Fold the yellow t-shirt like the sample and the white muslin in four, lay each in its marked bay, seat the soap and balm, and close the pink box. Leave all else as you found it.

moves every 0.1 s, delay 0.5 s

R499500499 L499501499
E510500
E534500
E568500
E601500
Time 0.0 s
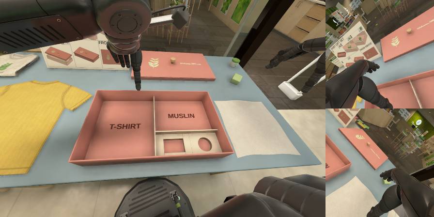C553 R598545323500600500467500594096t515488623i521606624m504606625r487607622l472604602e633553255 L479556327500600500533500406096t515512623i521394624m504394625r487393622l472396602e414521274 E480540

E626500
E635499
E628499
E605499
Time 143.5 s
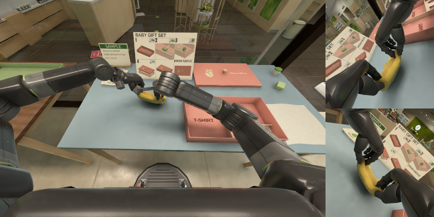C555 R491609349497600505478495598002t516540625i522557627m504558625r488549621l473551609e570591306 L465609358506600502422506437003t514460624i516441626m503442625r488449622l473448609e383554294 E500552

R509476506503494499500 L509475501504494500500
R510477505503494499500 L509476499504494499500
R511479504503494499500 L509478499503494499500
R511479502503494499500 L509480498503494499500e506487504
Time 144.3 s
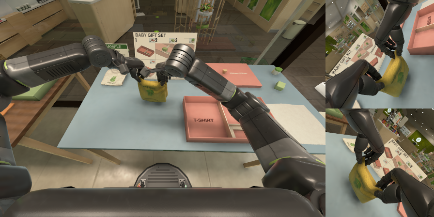C555 R498588355498599513465487593002t516540625i522557627m504558625r488549621l473551609e576580310 L471587360507599512432514428003t514460624i516441626m503442626r488449622l473448609e385546295 E500552

R512486500502495500500 L512487494502495500500
R512488499502495500500 L512488494502496500500
R512489499502495500500e515492496 L511489494502496500500
R511490499502496500500e512493497 L510491494502496500500
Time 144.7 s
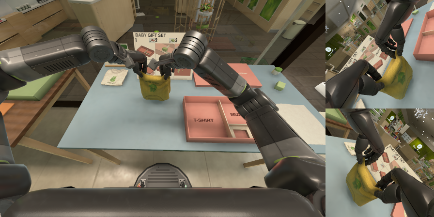C555 R502580356498599517457484589002t516540625i522557627m504558625r488549621l473551609e580577309 L475580360507598516438517423003t513459624i516441626m503442626r488449622l473448609e387542297 E500552

Re507495498 L506495496
hold
R500501499
hold
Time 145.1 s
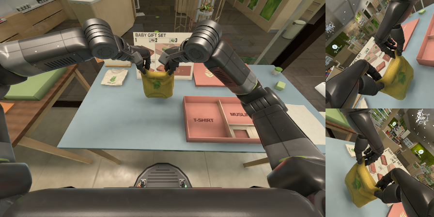C555 R506575357496598519452482586002t516540625i522557627m504558625r488549621l473551609e584575309 L479575358506598519443519420003t513459624i516441626m503442626r488449622l473448609e389539298 E500552

hold
hold
L500500499
hold
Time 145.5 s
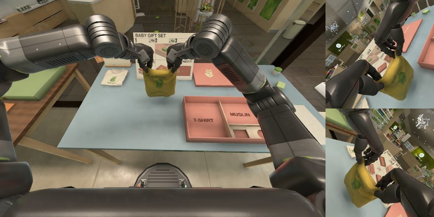C555 R509573357495598520448480583002t517540625i522558627m504558625r488549621l473551609e587573308 L481573357505598521446520418003t513459624i516441626m503442626r488449622l473448609e391538300 E500552

hold
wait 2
R500497499 L500498499e500505501
R500490499501499500500e495496499 L501490498e503514504
R500481499e491491497 L501481498e505518505
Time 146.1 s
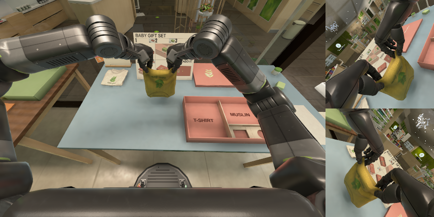C555 R509573357496598520449481584002t517540625i522558627m504558625r488549621l473551609e587573308 L481573357505598520446520418003t513459624i516441626m503442626r488449622l473448609e391538300 E500552

R500475498e490486496 L500475499501499500500e508515504
R501475499e491483496 L499476499e509511503
R500480499e492484496 L500481499500500500500e511511502
R501488500e494490496 L500488500e511514502
R500496500e495498498 Le510516502
Re496502500 L500501500
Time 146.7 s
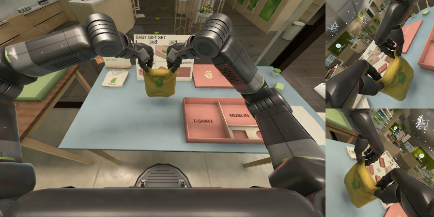C554 R509572358495598521448480583002t517540625i522558627m504558625r488549621l473551609e584575308 L481571358505598521446520418003t513459624i516441626m503442626r488449622l473448609e393548303 E500552

hold
hold
hold
hold
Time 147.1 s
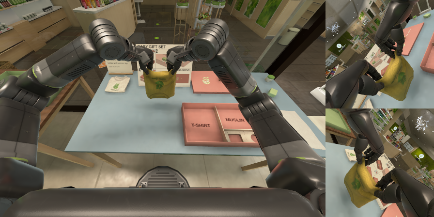C553 R509573360495598521448480583002t517540625i522558627m504558625r488549621l473551609e582579310 L481573361505598521446520418003t513459624i516441626m503442626r488449622l473448609e396559306 E500552

hold
B499497500
B496489500
B492477500
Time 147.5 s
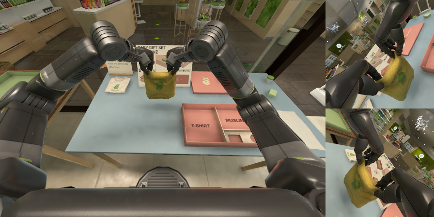C553 R509573361495598521448480583002t517540625i522558627m504558625r488549621l473551609e581580309 L481573361505598521446520418003t513459624i516441626m503442626r488449622l473448609e397563306 E500552

R504500498500500500500 B487465499
B483454499
B481446499
B479439499
B478437498
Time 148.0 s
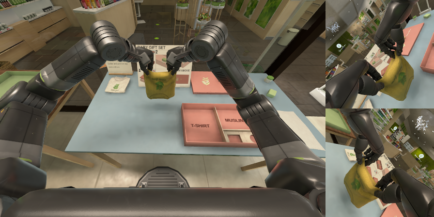C553 R509573361496598520448480583002t517540625i522558627m504558625r488549621l473551609e584580308 L481574361506598521446520418003t513459624i516441626m503442626r488449622l473448609e400563305 E500552

B477436498
B478439499
B480444499
B483451499
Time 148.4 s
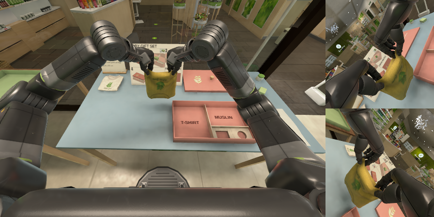C553 R509573361496598520448480583002t517540625i522558627m504558625r488549621l473551609e582580310 L482573361505598521446520418003t513459624i516441626m503442626r488449622l473448609e398563306 E500552

B486461499
B490472500
B495485500
hold
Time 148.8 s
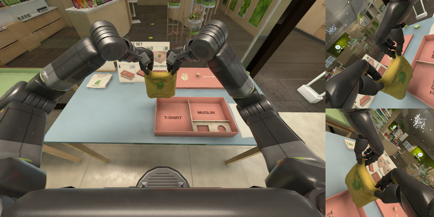C553 R508573361496598520448480583002t517540625i522558627m504558625r488549621l473551609e581580310 L481573361505598521446520418003t513459624i516441626m503442626r488449622l473448609e397563306 E500552

hold
hold
hold
hold
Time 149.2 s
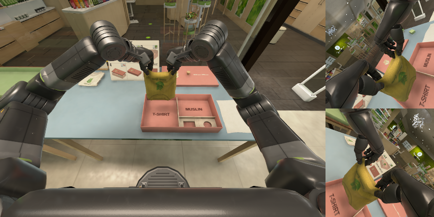C553 R508573361495598521448480583002t517540625i522558627m504558625r488549621l473551609e581580310 L481573361505598521446520418003t513459624i516441626m503442626r488449622l473448609e397563306 E500552

hold
hold
hold
hold
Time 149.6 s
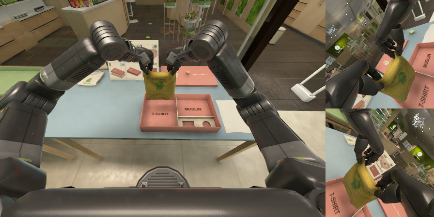C553 R509573361496598520448480583002t517540625i522558627m504558625r488549621l473551609e582580309 L481573361505598521446520418003t513459624i516441626m503442626r488449622l473448609e398563306 E500552

hold
hold
hold
hold
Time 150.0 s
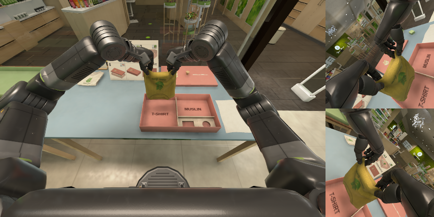C553 R509573361496598520448480583002t517540625i522558627m504558625r488549621l473551609e581580310 L481573361505598521446520418003t513459624i516441626m503442626r488449622l473448609e397563306 E500552

hold
hold
R500502495 L500501494
R500503490 L499502490
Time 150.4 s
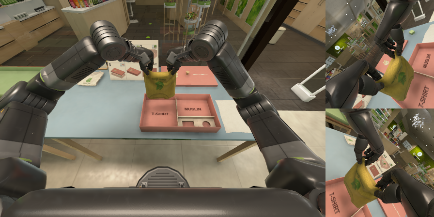C553 R509573361496598520448480583002t517540625i522558627m504558625r488549621l473551609e581580310 L481573361505598521446520418003t513459624i516441626m503442626r488449622l473448609e397563306 E500552

R499504486 L499504486
R499503485 L499504485
R499505485 L499505484
R499506484500499500500 L499505484500499500500
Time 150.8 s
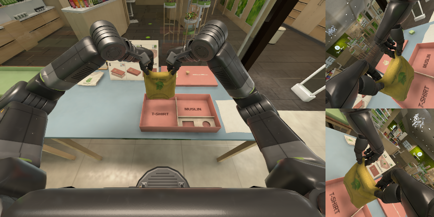C553 R509573361496598520448480583002t517540625i522558627m504558625r488549621l473551609e581580310 L481573361505598521446520418003t513459624i516441626m503442626r488449622l473448609e397563306 E500552

R499507483 L499507484
R499507483 L500507483
R499508483 L499508483
R499509482 L499509482
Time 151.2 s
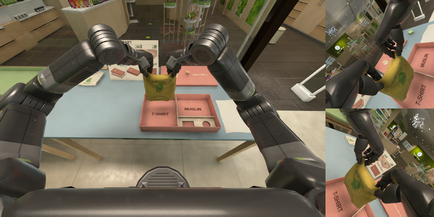C553 R508574356496598521448480583002t517540625i522558627m504558625r488549621l473551609e582581309 L481574357505598521446520418003t513459624i516441626m503442626r488449622l473448609e396563305 E500552

R500510481 L499510482
R500511481 L500511481499500500500
R500513481 L500512481
R499513481499500501500 L500513480
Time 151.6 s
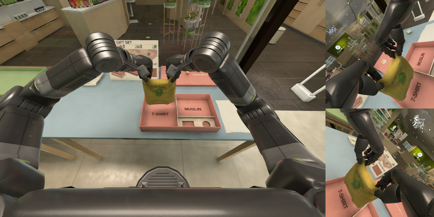C553 R508577350495598521447480583002t517540625i522558627m504558625r488549621l473551609e583584307 L481577350505598521447521418003t513459624i516441626m503442626r488449622l473448609e393565303 E500552

R499515481 L499515480498500500500
R500516481498500500500 L499516481
R500518484 L500518484498500500500
R500519487498500500500 L500519487498500500500
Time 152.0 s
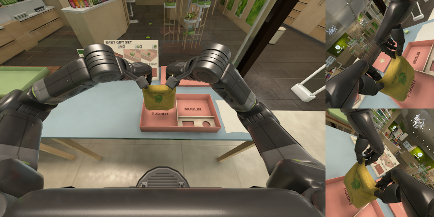C553 R508580343496598521447480583002t517540625i522558627m504558625r488549621l473551609e584586305 L480580344505598521447520418003t513459624i516441626m503442626r488449622l473448609e392567301 E500552

R500521490497500500500 L500521490498500500500
R501522492 L500522492498500500500
R500523495497499500500 L500524494497500500500e498508494
R500524497 L500524497497499500500e498507495
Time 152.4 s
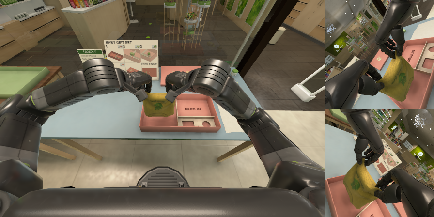C553 R507586335495598519447481583002t517540625i522558627m504558625r488549621l473551609e586592302 L480586335506598519447519417003t513459624i516441626m503442626r488449622l473448609e390571298 E500552

R500523501497500500500 L500523501497499500500
R501522505496500500500 L500521505497500500500
R500519510496500500500 L500520509496500500500
R500518513496500500500 L500519513495500500500
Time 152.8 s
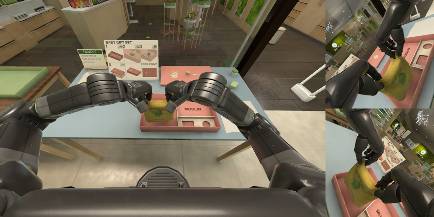C553 R507593332495599516447483583002t517540625i522558627m504558625r488549621l473551609e587595299 L480593332506598517447517417003t513459624i516441626m503442626r488449622l473448609e389574296 E500552

R500517514496500500500 L501517514496500500500
R501516513496500500500 L500515513497500500500
R500514513497500500500 L500514513497500500500
R500513513497500500500 L500513513497500500500
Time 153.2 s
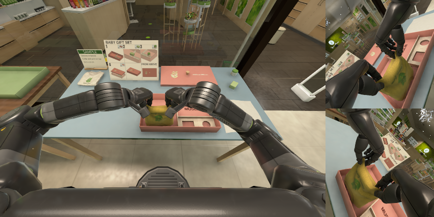C553 R507603332495599511447488584002t517540625i522558627m504558625r488549621l473551609e589600294 L480603332506599512447513416003t513460624i516441626m503442626r488449622l473448609e388578294 E500552

R500512513 L500512513497500500500
R501511513498500500500 L500511512498500500500
R500510512498500500500 L500510512498500500500
R500509512498500500500 L500510511
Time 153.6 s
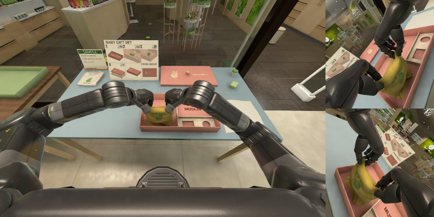C553 R507609337495600506447492584002t517540625i522557627m504558625r488549621l473551609e589600293 L480609337505600507447508416003t513460624i516441626m503442626r488449622l473448609e389579294 E500552

R500508511 L500508511498499500500
R501506510499500500500 L500507509
R501504506 L500504506
L500502502500500500500
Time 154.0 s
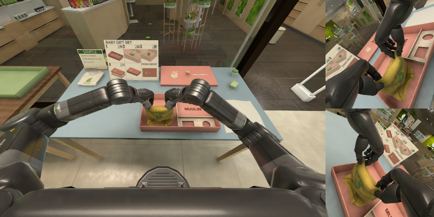C553 R507613342495600503447495585002t517540625i522557627m504558625r488549621l473551609e588601293 L480613342505600503447505415003t513460624i516441626m503442626r488449622l473448609e391581295 E500552

R500501499
hold
hold
hold
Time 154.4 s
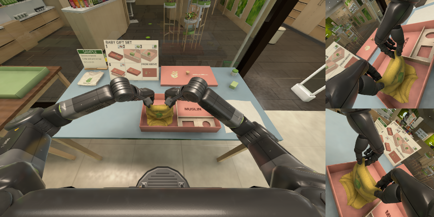C553 R507616346495600500447497585002t517540625i522557627m504558625r488549621l473551609e587601294 L480616346505600500447503415003t513460624i516441626m503442626r488449622l473448609e392581296 E500552

hold
R499501499
hold
hold
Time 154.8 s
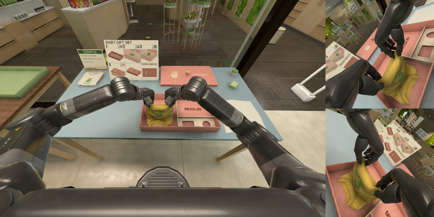C553 R507617347495600500447497585002t517540625i522557627m504558625r488549621l473551609e587601294 L480616347505600500447503415003t513460624i516441626m503442626r488449622l473448609e392582296 E500552

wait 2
L500501500
R501502504499500500500 L500503504
R501504509 L500505508499500500500
R501507513498500500500 L500507512498500500500
R500508514498500500500 L500508514498500500500
R500509515498501501500 L500510515498500500500
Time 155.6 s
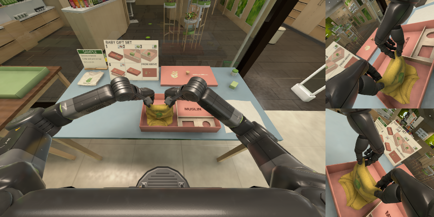C553 R507617347495600500447497585002t517540625i522557627m504558625r488549621l473551609e587601294 L480616347505600500447503415003t513460624i516441626m503442626r488449622l473448609e392582296 E500552

R501510516498501501500 L500511516497500500500
R501512516497500500500 L500512517497500500500
R501512517497500500500 L500512518497500500500
R500513518497500500500 L500513517497500500500
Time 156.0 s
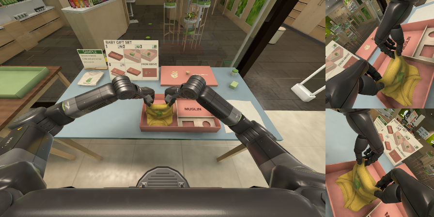C553 R507619351495600498447499585002t517540625i522557627m504558625r488549621l473551609e586600295 L480619351505600498447501415003t513460624i516441626m503442626r488449622l473448609e394582297 E500552

R501514518497500500500 L501514517497500500500e511499508
R500515517496500500500 L500515517497500500500
R500515517496500500500 L500515517497500500500
R500515516497500500500 L499516516497500500500
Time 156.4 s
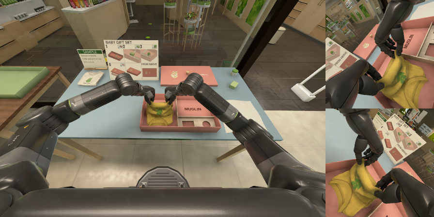C553 R507622357495600494447502585002t517540625i522557627m504558625r488549621l473551609e584600296 L480622357505600494447498415003t513460624i516441626m503442626r488449622l473448609e396583299 E500552

R500515515497500500500 L500516515496500500500
R501516513497500500500 L500516514496499500500
R501516512497500500500 L501515513497499500500
R501515511497500500500l500499500 L500514511497500500500
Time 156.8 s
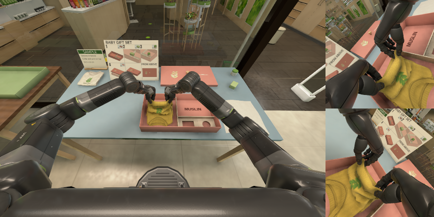C553 R507628364494599489447506585002t516540625i522557627m504558625r488549621l473551609e580600298 L480628364505599489447494416003t513460624i516441626m503442626r488449622l473448609e400583301 E500552

R500514511497500500500 L500514510497500501500
R500512509497500500500 L500512508497500500500
R500510507498501500500 L500510507498500500500
R500506503 L500506504
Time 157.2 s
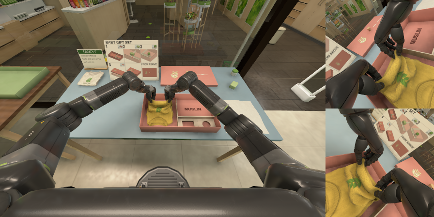C553 R507634369494599484447511584002t516540625i522557627m504557625r488549621l473551609e576599301 L480634370506599484447489416003t513460624i516441626m503442625r488449622l473448609e406584304 E500552

R500503500500500500500 L500503501
hold
Lt504475489i504517494m501508497
Lt503481493i504514496m501506498
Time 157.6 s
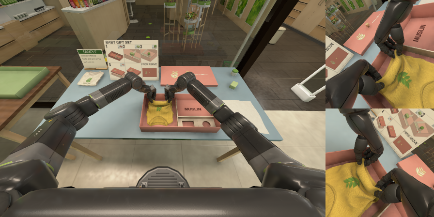C553 R507639374494598479447515584002t516540625i522557627m504557625r488549621l472550609e571598303 L480639374505598479447485417003t514460624i516441626m503442625r488449622l473448609e412585306 E500552

Lt503480492i503515495
Lt502479492l500501500
Lt502478491m500507497
Li499515494
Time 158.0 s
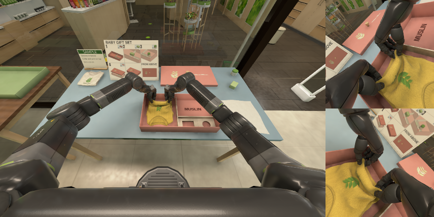C553 R507640374494598479447515584002t516540625i522557627m504557625r488549621l472550609e571598303 L480640374505598479447485417003t514460625i517441627m503442626r488449622l473448609e412586306 E500552

Lt502477491
Lt502476490
Li498515494m501508496
Lt502475490i498516494
Lt502474489
hold
Lt502474488i499517493m500509496
R500499500 L500499500t502473488i499518493
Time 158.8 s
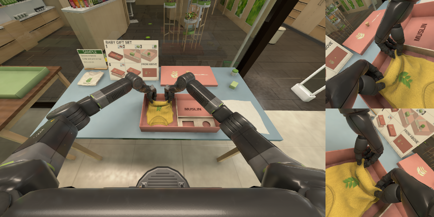C553 R507640374494598479447515584002t516540625i522557627m504557625r488549621l472550609e571598303 L480640374505598479447485417004t516461625i521442627m504442626r488450622l473449609e412586306 E500552

R500497502 L500497501501500500500t502472488
R500495503501500499500 L500494503t502472487
R500493505502500499500 L500493504502500501500t502471487
R500493505503500500500 L500493505503500501500t502470486i497519492
R500493507504500500500 L500494506504500500500m501510496
R500495507504500500500 L500495507503500500500
R500496507 L500496507503500500500t503469485i498520492
R500498505502500500500t502531485i497478491 L500497505t503470486i498519492
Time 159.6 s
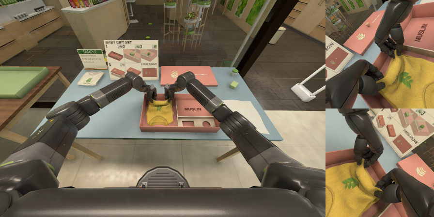C553 R508639375495598480447515584002t516540625i522557627m504557625r488549621l472550609e571597304 L480638375505598480447486416003t516460625i523442627m503442626r488450622l473449609e412585307 E500552

R500499503t501524490i498482493m500495498 L500499503502500500500t501478491i497515494m501508496
Rt500517494i496486496m500496499 Lt500481493i497513496m500507497
Lt501480492i498513495m500507497
Li499514495r500501500
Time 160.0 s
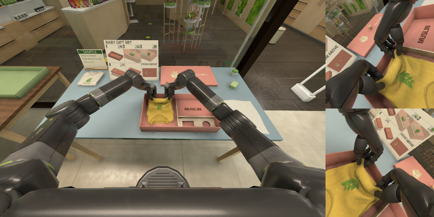C553 R507636378495599484447511584002t516540625i522557627m504557625r488549621l472550609e570596304 L480636378505599484447489416003t516460625i522442627m504442626r488450622l473449609e412584307 E500552

Rt501519493i498486495m500495498r500499500l500499500 Lt502478492i498514495
Lt502478491i499515494m501508496
R500502498 L500501498t502477491
R501502496 L500502496i499516494
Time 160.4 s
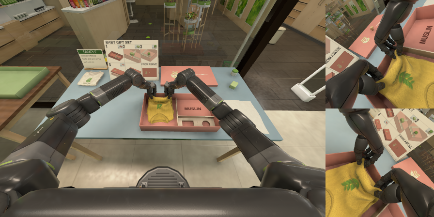C553 R507635380495599486447509585003t516539625i523557627m504557625r488549621l472550609e570596305 L480635380505599486447491416004t516461625i522442627m504442626r488450622l473449609e413584307 E500552

R501503495 L499503495t502476490
R501503495501499500500 L499503495499500499500t502475490
R501503496t502521492 Lt502475489
Rt502522492i498487495 L500501498t502474489i498517493m500509496
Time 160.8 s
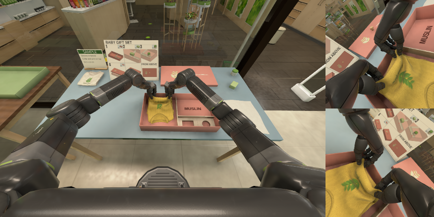C553 R507635380495599486447509585003t515538626i522554627m504557625r488548621l472550609e570596305 L480635380505599486447491416004t515460625i521442627m504442626r488450622l473449609e413584307 E500552

Rt502523492
Lt502473488i497518493
R500500499t502524491m501495498
Rt502525491i498486495 Lt502472488
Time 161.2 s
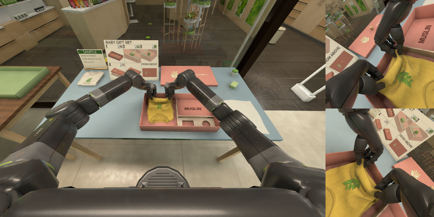C553 R507636378495599486447509584003t515537626i522554627m504557625r488548621l472550609e571597304 L480636378505599486447491416003t516460625i522442627m504441626r488450622l473449609e412584307 E500552

Lt503472487i500519492
R500500499t502526490i498485494m500494497 Lm501510496
Lt503471486i499520492
Rt503526489
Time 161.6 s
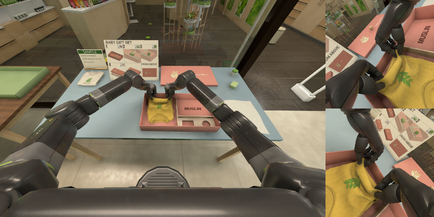C553 R508637378495599487447509584003t515537626i522554627m504557625r488548621l472549609e571597304 L480636378506599486447491416003t515460625i521442627m504441626r488450622l473449609e412585306 E500552

R500500499t503526489i499482493 Lt503470486m500511495
Rt503526489i499481493 Lt503469485i499521492
Rt503527489m500493497
Rt503528488i499480492 Lt498497497
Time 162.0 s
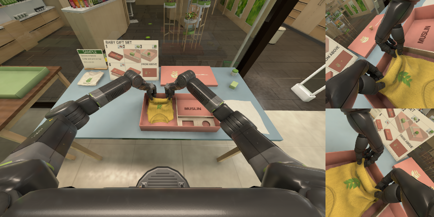C553 R508636378495599486447509584002t515539625i521556627m504557625r488548621l472549609e571597304 L480636378506599486447491416003t516460625i522442627m504441627r488450622l473449609e412585306 E500552

Lt496509500
Ri498480492m501492497 Lt496510499
Rt502529487i496480492 Lt497512499
Rt503532485i495479491m501491496
Rt503535483i494478491m501490495
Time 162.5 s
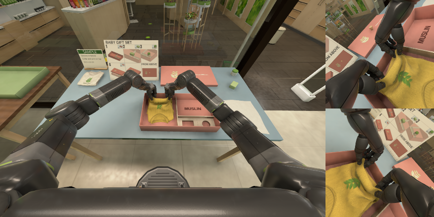C553 R508636378495599487447509584002t515540625i521557627m504557625r488548621l472549609e571597304 L480636378506599486447491416003t517461625i527444627m504441627r488451622l473449609e412585306 E500552

Lt499500499
hold
Rt505534483i498476490
hold
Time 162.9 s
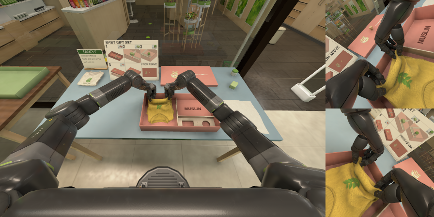C553 R507636378495599487447509584001t516539625i527555627m504558626r488548621l472549609e571597304 L480636378506599486447491416008t512478625i522459621m504451622r488451622l473449609e412585306 E500552

hold
hold
Rt503524489
Rt499492499
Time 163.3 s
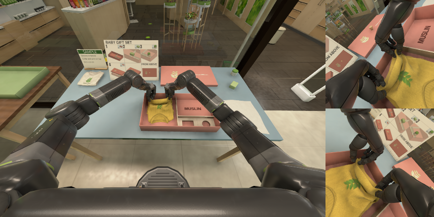C553 R508636378495599487447509584001t514540625i522556627m504557626r488548621l472549609e571597304 L480636378506599486447491416009t511480624i521461620m504452622r488451622l473449609e412585306 E500552

Rt499491499
Rt498489499
Rt499491499 Li499501499
Rt500496499
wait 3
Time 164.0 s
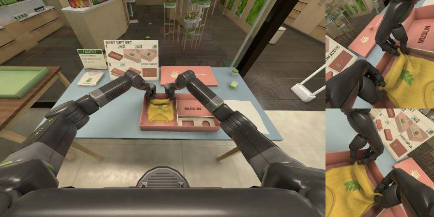C553 R508636378495599487447509584004t511525625i520540621m505549622r488548621l472549609e571597304 L480636378506599486447491416008t511480624i520462619m504452622r488451622l473449609e412585306 E500552

hold
R500500499t506513500i502528506m499517504r500513500l500515501 L500500498501500500500t504493500i501471507m500487502r500485500l498485501
R500500498t507512500i501538506m499516504r500518500l500520500 Lt504494500m500481503r500486500l500486500
R500499497501500500500t506511500i500537503m499514503 L500500497502500500500m500484503l500489500
R500499497t501500500i500514501m500506501r500510501l501507499 L501499497i501492501r500493500l501493499
R500499498502500501500t499497500i500499501r499507501l500502500 L500499497502500500500
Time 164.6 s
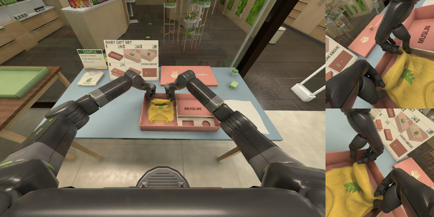C553 R508636378495599487447509584007t510519624i519535619m505548621r488548621l472549609e571597304 L480636378506599486447491416007t511480624i520463618m504452622r488451622l473449609e412585306 E500552

R500500498t498496500i501493501m500502500r499506501 L500499497
R500500497 L500499497502500501500l500499500
R500500497501501500500r500503500
Rr500501500
